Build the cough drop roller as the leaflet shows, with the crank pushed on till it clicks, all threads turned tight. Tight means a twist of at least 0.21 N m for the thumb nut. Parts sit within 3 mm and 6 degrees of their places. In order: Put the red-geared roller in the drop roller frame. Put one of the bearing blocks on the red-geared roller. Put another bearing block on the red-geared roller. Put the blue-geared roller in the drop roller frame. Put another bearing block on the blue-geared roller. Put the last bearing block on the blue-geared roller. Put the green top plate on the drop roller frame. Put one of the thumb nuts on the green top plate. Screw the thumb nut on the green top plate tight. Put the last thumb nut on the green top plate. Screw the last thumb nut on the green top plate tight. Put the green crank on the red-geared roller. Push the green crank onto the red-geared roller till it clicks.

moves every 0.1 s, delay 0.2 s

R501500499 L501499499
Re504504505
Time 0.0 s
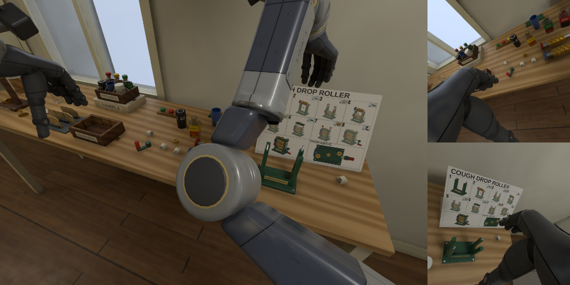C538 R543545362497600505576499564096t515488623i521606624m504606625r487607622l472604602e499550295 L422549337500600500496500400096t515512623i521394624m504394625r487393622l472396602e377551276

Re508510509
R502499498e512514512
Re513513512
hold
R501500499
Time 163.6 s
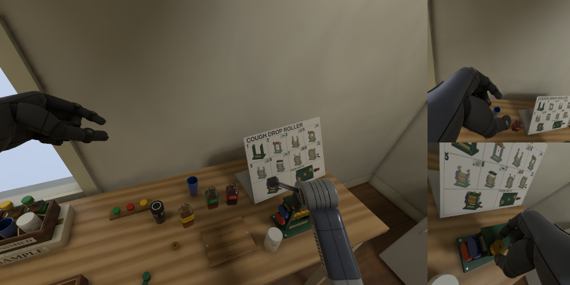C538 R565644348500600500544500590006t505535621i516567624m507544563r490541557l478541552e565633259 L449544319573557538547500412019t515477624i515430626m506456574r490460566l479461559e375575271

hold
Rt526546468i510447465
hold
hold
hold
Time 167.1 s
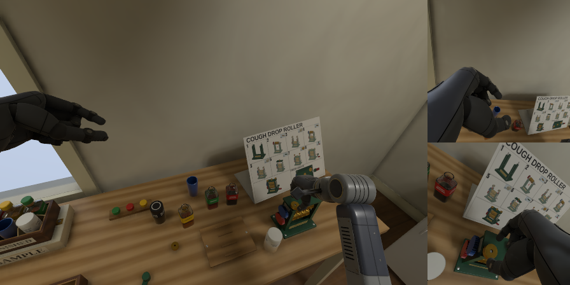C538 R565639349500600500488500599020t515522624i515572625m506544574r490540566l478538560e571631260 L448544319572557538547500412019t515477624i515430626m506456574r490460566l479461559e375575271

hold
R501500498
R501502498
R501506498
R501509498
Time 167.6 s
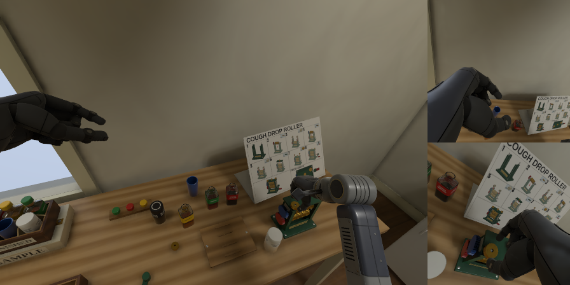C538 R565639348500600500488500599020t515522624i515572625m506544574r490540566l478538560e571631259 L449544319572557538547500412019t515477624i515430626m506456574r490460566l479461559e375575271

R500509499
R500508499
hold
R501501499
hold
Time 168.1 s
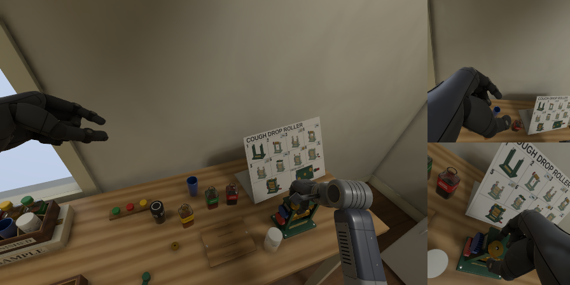C538 R565643348500600500488500599020t515522624i515572625m506544574r490540566l478538560e569633257 L449544319572557538547500412019t515477624i515430626m506456574r490460566l479461559e375575271

hold
R502499499
R503498500
hold
hold
R500500499
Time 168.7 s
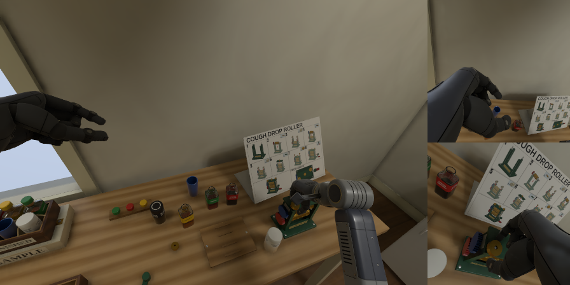C538 R566643349500600500488500599020t515522624i515572625m506544574r490540566l478538560e570632257 L449544319572557538547500412019t515477624i515430626m506456574r490460566l479461559e375575271

hold
Rt500505500i500496500
Ri500495500
Rt500505500i500495500
Rt500504500i500494500
Rt500501500i500494500
Ri500498500
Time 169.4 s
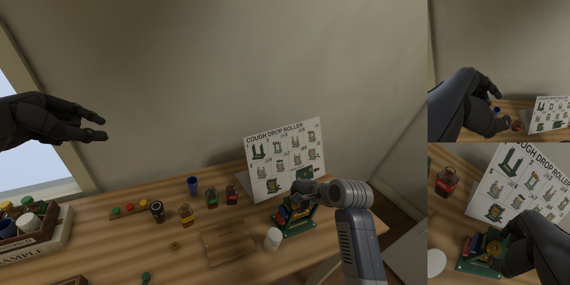C538 R566643349500600500488500599013t515527625i515566626m506544574r490540566l478538560e570632257 L449544319572557538547500412019t515477624i515430626m506456574r490460566l479461559e375575271

Rt502523492i504477491m500500498r500500498l501501499
Rt506544478i509458476m500500497r500500497l501500497
R500500498500501500500t509555463i513449461m500500497l501500497
R500499498500508500500t508553464i512450462m500500497r500500497l501500497
R499499499500516500500t508553464i513449461m500500497r500500497l501501497
R499498501501519500500t508550467i513446462m500500497
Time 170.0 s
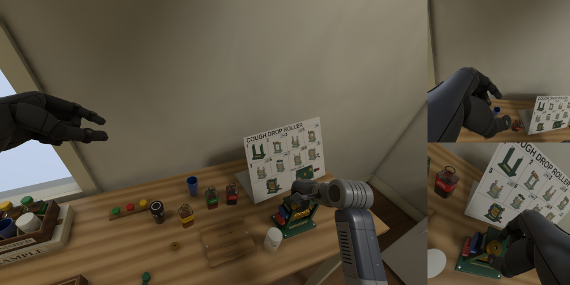C538 R566644348500600499493501600007t515533623i515566624m506544571r490540563l479539557e569633257 L448544319572557538547500412019t515477624i515430626m506456574r490460566l479461559e375575271

R500498502501519500500t510548468i513445462m500500497r500500497l500500498
R500498503500520500500m500500497l500500498
R501498502500520499500
R502498502501520499500t515547468m500500497r500501497l500501498e501498507
R502497502501519500500
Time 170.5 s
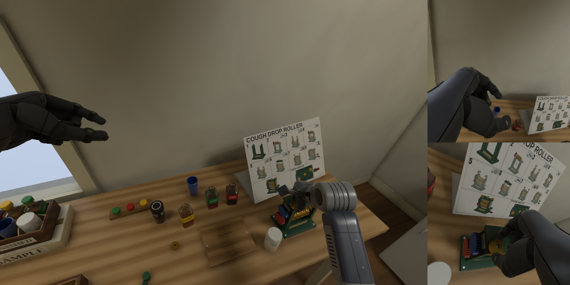C538 R565644348500600499525501597006t508535622i516567624m506544566r490540559l479540553e566633258 L449544319572557538547500412019t515477624i515430626m506456574r490460566l479461559e375575271

R502497502501512500500t519547468m500501498
R503497501
Rt522547467i512446463m500501499r500502499l500501499
hold
R503497501t524547467i510447465
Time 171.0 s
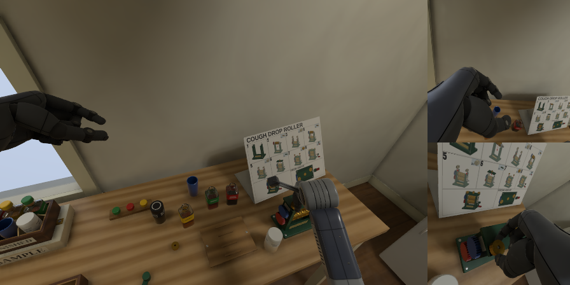C538 R565644348499600500545500590005t505535621i517566623m506545563r490541557l478541551e566633259 L449544319573557538547500412019t515477624i515430626m506456574r490460566l479461559e375575271

Rt526547467
Ri510447464
hold
hold
hold
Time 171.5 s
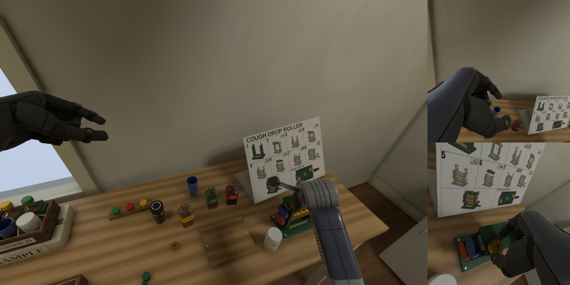C538 R565644348500600500545501589008t520533623i516567623m506545563r490543556l478541551e565633259 L448544319572557538547500412019t515477624i515430626m506456574r490460566l479461559e375575271

Rt508547466i510447464
R500497503501501500500
R499497503
hold
hold
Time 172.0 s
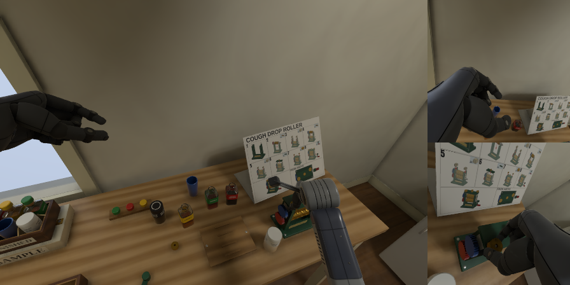C538 R566644348500600499545501590006t528535622i516567623m506545563r490543556l478541551e565633259 L449544320572557538547500412019t515477624i515430626m506456574r490460566l479461559e375575271

Rt498499502i504475489
Rt496460527i498513503
Rt496458525i498518504
Rt496468514i498515503
Rt497477508i499509501
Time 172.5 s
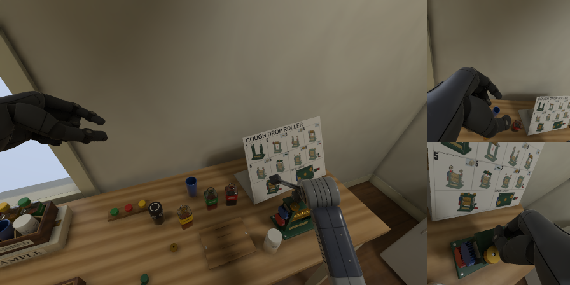C538 R566643348500600500545500589000t530555614i517559622m506545563r490543556l478541551e565633257 L448544318572558538547500412019t515477624i515430626m506456574r490460566l479461559e374575268

Rt495474507i500508501m500499503r500499502l500499501
R501498501t490470506i500507501m500499507r500497503l500499503
R501485499t486466506i500503501m500498507r500498506l501498506
R489481495499499500500t487478503i499499501m500500506r500499504
R469489492500498500500t495499501m500500505
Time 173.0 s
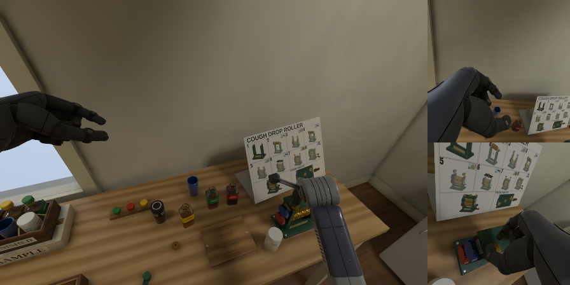C538 R565640349500600500545500589020t523524623i516575625m506544568r490541558l478540553e567632262 L449544319573557538547500412019t515477624i515430626m506456574r490460566l479461559e375575271

R455503491500497500500t500508500i500498500r500500502l500500502
R451512491500496500500t501508500l500500502
R450516492500496500500r500500502
R450518492500496500500r500500502l500500502
R451517491500496500500r500500502e493500503
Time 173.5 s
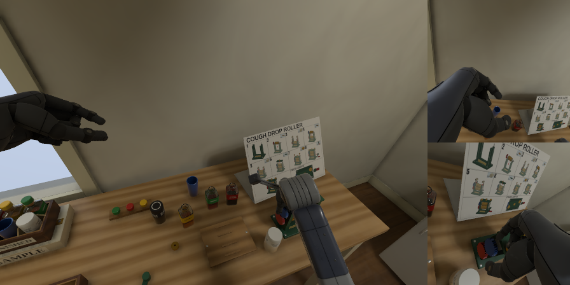C538 R546640345500600500541500591024t515519624i515573625m506543574r490540563l479539558e562633263 L449544319572557538547500412019t515477624i515430626m506456574r490460566l479461559e375575271

R451516490500496500500
R450516491500497500500
R449516491500497501500
R450515491500496501500
R451515491500496500500
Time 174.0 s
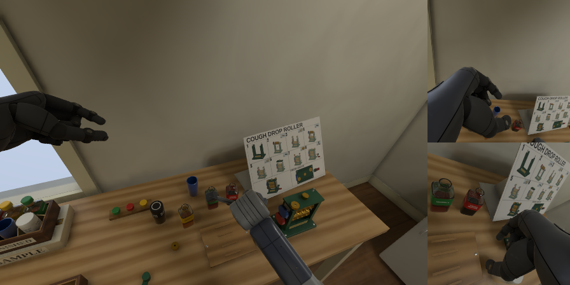C538 R514650341500600500534500594024t515520624i515573625m506543574r490540565l478539560e557632266 L449544319572557538547500412019t515477624i515430626m506456574r490460566l479461559e375575271

R451516491500496500500
R451517491500496501500e483492519
R451518491500496501500
R452519491500496501500
R453520491500496501500
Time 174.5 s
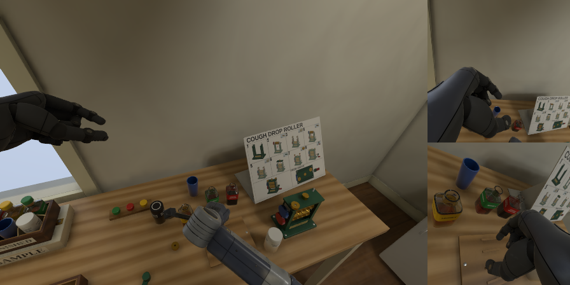C538 R489659337501600500527500596024t515520624i515573625m506543574r490540565l478539560e547628276 L449544319572557538547500412019t515477624i515430626m506456574r490460566l479461559e375575271

R455520492501496501500
R461518493
R471513494500498501500
R484507496
R495502498500499500500
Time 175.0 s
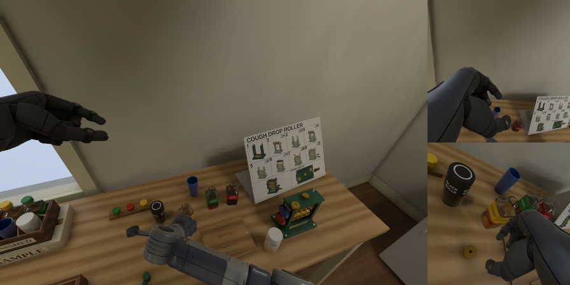C538 R465670333500600500522500598024t515520624i515573625m506543574r490540565l478539560e533623281 L449544319572557538547500412019t515477624i515430626m506456574r490460566l479461559e376575271

R500500498
hold
hold
R501510500t500499500i500502500
R501520501
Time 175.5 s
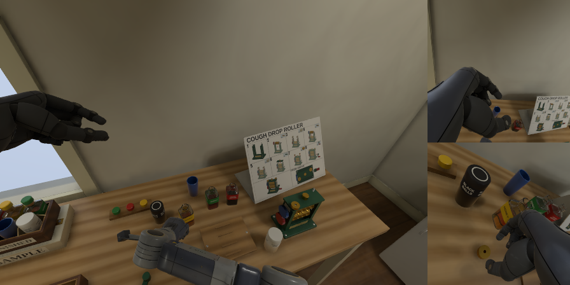C538 R462671332500600500520500598024t515520624i515573625m506543574r490540565l478539560e532623281 L449544319572557538547500412019t515477624i515430626m506456574r490460566l479461559e375575271

R501522500
R501518499
R501513499
R501509499
R501504499
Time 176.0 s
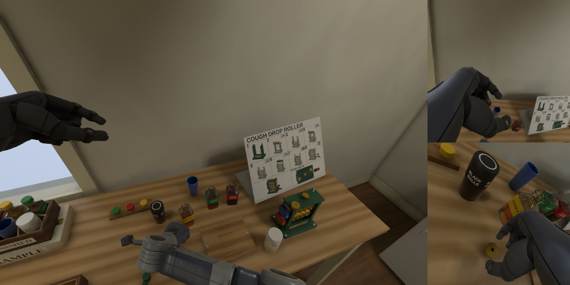C538 R462681332500600500520500598025t515519624i515575625m506543574r490540565l478539560e531624280 L449544319573557538547500412019t515477624i515430626m506456574r490460566l479461559e375575271

hold
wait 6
Rt500505500i500496500
hold
Rt500505500i500496500
Rt500505500i500496500
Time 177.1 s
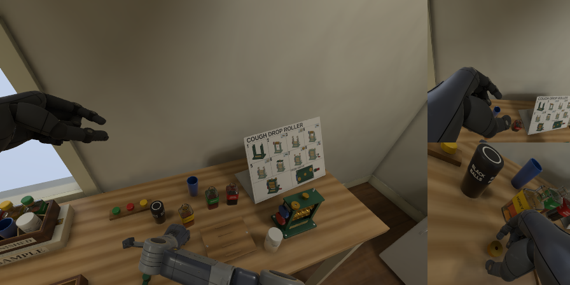C538 R462683333500600500520500598021t515522624i515572625m506543574r490540565l478539560e531624279 L449544319573557538547500412019t515477624i515430626m506456574r490460566l479461559e375575271

Rt500504500i500496500
Rt500504500i500496500
Rt500504500i500496500
Rt500505500i500496500
Rt500504499i500496499
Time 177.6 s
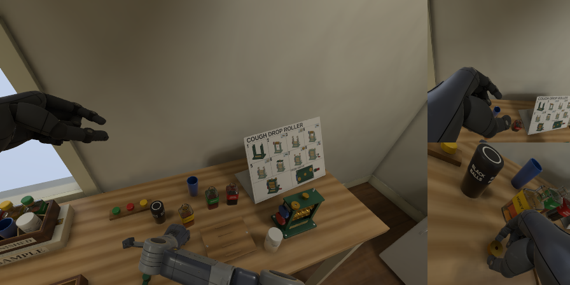C538 R462683333500600500520500598013t515528625i515568625m506543574r490540565l478539560e531624279 L449544319573557538547500412019t515477624i515430626m506456574r490460566l479461559e375575271

Rt500511497i501489497m500500498r500500498l501500498
Rt501518494i502482494m500500497r500500497
Rt502519494i503481494m500500497l501500497
R501497499t501519494i503480494m500500497r500500497
R501493499m500500497r500500497l501500497e502498504
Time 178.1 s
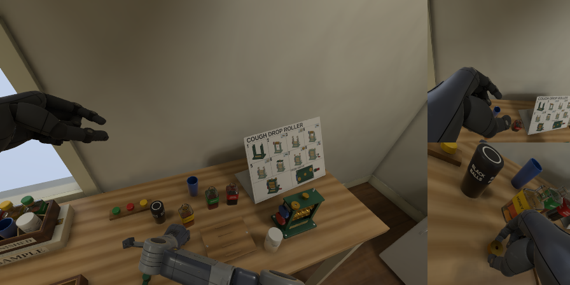C538 R462683333500600500520500598010t515530624i515566625m506544572r490540563l479539558e531624279 L449544319573557538547500412019t515477624i515430626m506456574r490460566l479461559e375575271

R501487499i503481494m500500497e502497505
R501481500m500500497r500500497l500500498
R501480499m500500497l500500498
R501483499
R501488499m500500497r499501498l500501498
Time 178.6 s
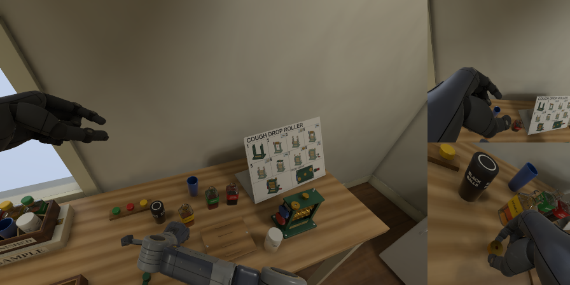C538 R462675333500600500520500598010t515530624i516566625m507544566r491540559l479539554e532623281 L449544319573557538547500412019t515477624i515430626m506456574r490460566l479461559e375575271

hold
hold
Rm500501499r500501499l500501499
R501499499
R507494501500498500500
R517485503500495500500r500502499l500501499
